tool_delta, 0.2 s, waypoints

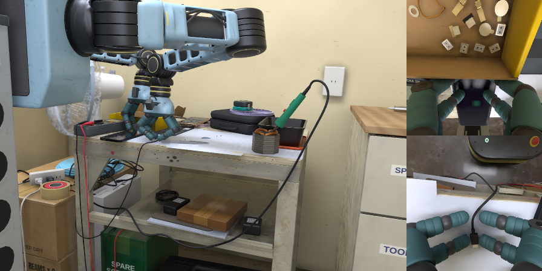R -126 224 1002, -4 100 -8, -97 -2 22, 11, tips 19 -14 109, 19 14 109, -19 14 109, -19 -14 109. L -203 202 1123, -7 98 -18, 93 0 -38, 30, tips 18 23 131, 19 -23 131, -19 -23 131, -19 22 131. Base. Camera 841, 1 19 98, 100 -3 0

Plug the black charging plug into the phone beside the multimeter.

R499499502500500500501t500500500i500500500m500500500r500500500 L501500505500500500501t500500500i500500500m500495502r500504502 B500500500
